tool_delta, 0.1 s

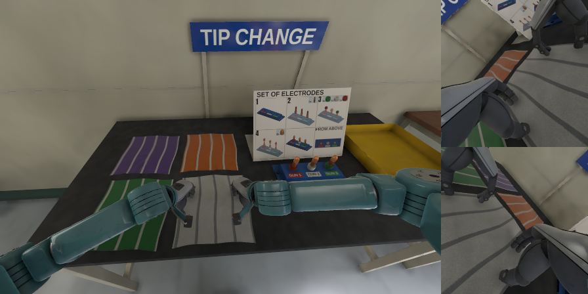R 68 514 275, 0 100 0, -33 0 94, 52, tips 15 13 124, 21 80 125, 4 81 125. L -115 513 265, 0 100 0, -23 0 -97, 52, tips 15 -13 124, 21 -80 125, 4 -81 125. Base. Head 0 43. Camera 538, 0 68 73, 100 0 0

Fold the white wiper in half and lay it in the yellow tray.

R500500502500500500499t500500500i500500500m500500500 L500500502500500500499t500500500i500500500m500500500 B500500500
